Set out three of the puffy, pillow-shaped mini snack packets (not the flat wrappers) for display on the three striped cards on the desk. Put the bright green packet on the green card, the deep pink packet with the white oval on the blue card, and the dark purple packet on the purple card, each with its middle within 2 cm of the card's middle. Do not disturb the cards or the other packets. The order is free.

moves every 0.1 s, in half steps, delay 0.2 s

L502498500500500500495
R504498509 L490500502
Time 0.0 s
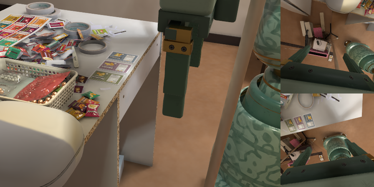C532 R522559488500600501528499596110e540495556 L517549333500600500527500596110e507507403

R509498525 L475500507500500500485
R514498546 L456502515
R518500568 L439504521500500502482
R522500577 L433508531501498506500
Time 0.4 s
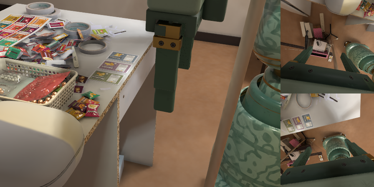C532 R524559491500600501528499596110e541495559 L513549333500600500527500596093e507507404

R522500577 L435514540502498508481
R519500561 L441518547502496510500
R515498542 L448522552502496512492
R509498523 L460520545502496512500
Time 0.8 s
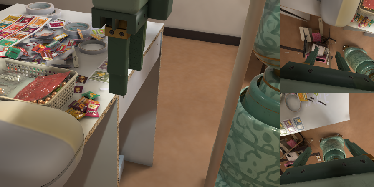C532 R528559507500600500528500596110e546494575 L498552341496600501526500597056e505511410

L474514532502498510500
L486506519503498505500
L495502507
hold
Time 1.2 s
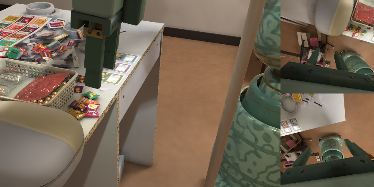C532 R529559512501600500528500596110e549494580 L490556350489599502523500597048e504516419

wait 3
L502498500
hold
L502498500
hold
L502498500
hold
L502498500498500500500
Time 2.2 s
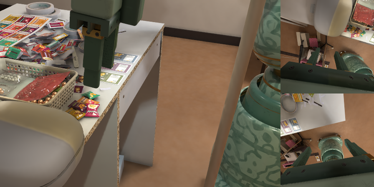C532 R529559511501600501528499596110e549493580 L490556350488599503523500597048e504516419

L501500494497496503500
L499500488493488504500
L498498480489482506500
L493498475486478509500e507550494
L488494470482474512500e512568491
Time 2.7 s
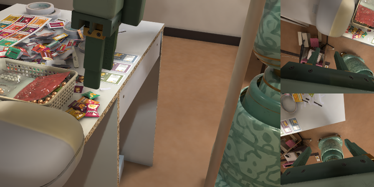C532 R529559511501600501528499596110e549493580 L490556349487599499519503598048e504518419

L482492471479474517500e518576490
L477488476477476519500e526584488
L469488488478480523500e536590486
L458492505481488525500e544594485
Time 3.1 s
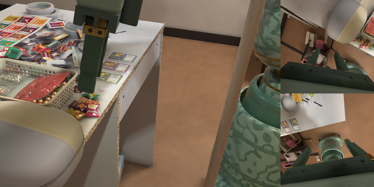C532 R529559511501600501528499596110e549493580 L487555342480596483499517599048e507531418

L450498527483496524500e553596481
L447512550488504523500e563592479
L450528572498510519500e572586474
L458548593507516513500e578578473
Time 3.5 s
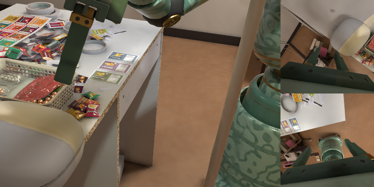C532 R529559511501600501528499596110e549494580 L478553343467588465485531594048e516552414

L474568610513520505500e580570473
L493582620520522498500e582560472
L512590622523522491500e580548473
L531590616523520485500e575538476
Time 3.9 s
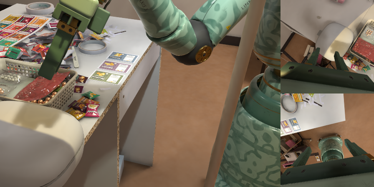C532 R529559511501600501528499596110e549493580 L469563363456585471492528596048e533569408

L545584605524516481500e567530478
L549572588523512481500e557520480
L547560570519510482500e548514484
L539542549516508486500e532508489
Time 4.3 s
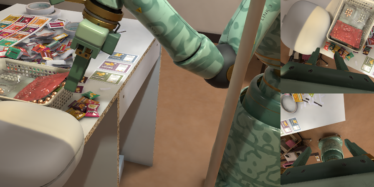C532 R529559512501600501528499596110e549494580 L474582389463592492508512599048e549578403

L525522530510504492500e517504492
hold
L502500502
hold
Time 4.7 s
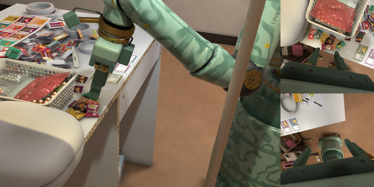C532 R529559511501600501528499596110e549494580 L482592400472596503514500599048e557581401

hold
L502516498502494491500
L505534493507488484500
L505542493509488484500
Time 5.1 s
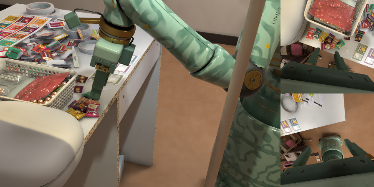C532 R529559512501600501528499596110e549493580 L482593401472596504514500599048e557581401

L503542495507488486500
L502536498504492491500
L500528500503496495500
L500516500
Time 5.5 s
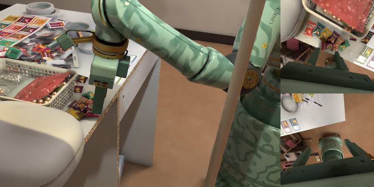C532 R529559511501600501528499596110e549493580 L483601399483598508505493600048e556581403

L500504500
hold
L500502500500500500496
hold
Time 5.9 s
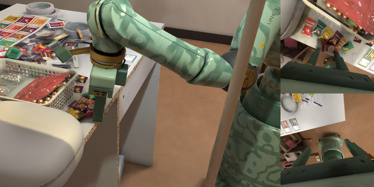C532 R529559512501600501528499596110e549493580 L483605399485599509503492600048e555582406

L500502502500500500496
hold
L500500502500502500496
hold
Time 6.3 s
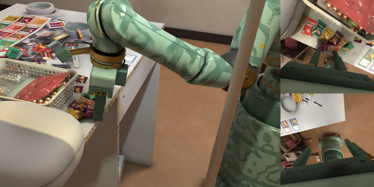C532 R529559512501600501528499596110e549494580 L483605399485599508502492600041e555582406

L500498500
L502484500502500500506
L502468498e499488465
L502462498e498484460
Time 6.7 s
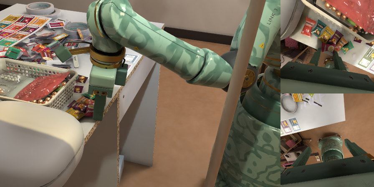C532 R529559512501600501528499596110e549494580 L483605399486599508503492600040e555582406

L504466499
L502480500500500500500
hold
L500498500
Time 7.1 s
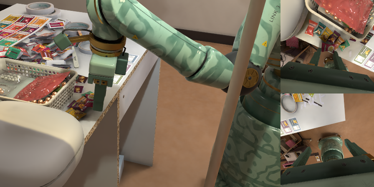C532 R529559511501600501528499596110e549493580 L483598399486599508503492600039e555578399

hold
L503498503
L504496520
L508494537
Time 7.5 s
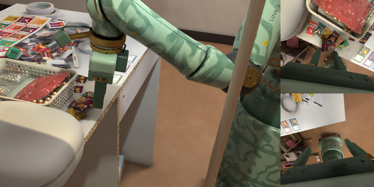C532 R529559511501600501528499596110e549493580 L483597399486599508503492600039e554578398

L511494551498504500500
L511496563498506500500
L514498577498508500500
L517500590498510500500e500508518
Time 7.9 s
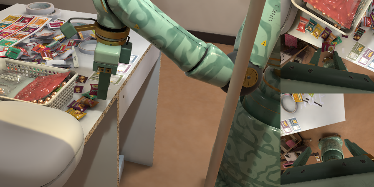C532 R529559511501600501528499596110e549493580 L485596408486599507505493600039e555579399

L519500598498512500500e495504517
L517498599498512502500e489500515
L517496599498512502500e481498518
L519498600498512500500e474496520
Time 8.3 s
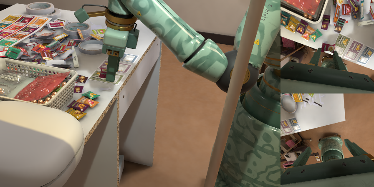C532 R529559512501600501528499596110e549493580 L488597428486599506512496599039e554580403

L519498600496512501500e471496527
L517498599496512501500e471496539
L516498595498510500500e473496545
L516502585500510500500e479498545
